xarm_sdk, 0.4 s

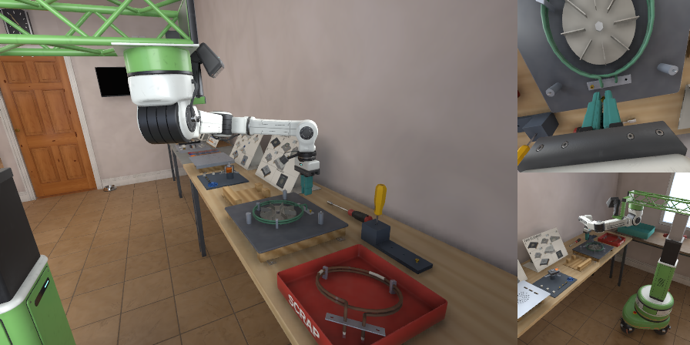R 790 95 125, 0 1 -100, 0 100 1, 8. Base. Camera 281 -658 479, 37 88 -29, 91 -40 -5
arm.set_servo_cartesian([790.4, 95.4, 125.2, 179.5, 0.2, 179.8])
arm.set_gripper_position(72)
base.move(0.0, 0.0, 0.0)

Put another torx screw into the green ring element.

arm.set_servo_cartesian([789.2, 150.6, 106.0, 179.7, 0.1, 179.9])
arm.set_gripper_position(4)
